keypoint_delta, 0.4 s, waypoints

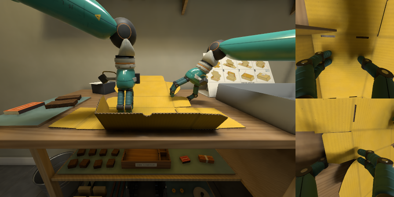R 154 134 460, -50 85 17, -87 -48 -11, 62, tips 0 -39 145, 12 39 146, -12 39 146. L -67 147 322, 0 100 8, 1 -8 100, 64, tips 0 41 146, 12 -40 146, -12 -40 146. Base. Head 0 17. Camera 170, 0 29 96, 100 0 0

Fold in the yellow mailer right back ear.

R473472463522502516508509512t500498501i500500500m500500500 L500510498498498507498501499t500499500i500497501m500495501 B500500500
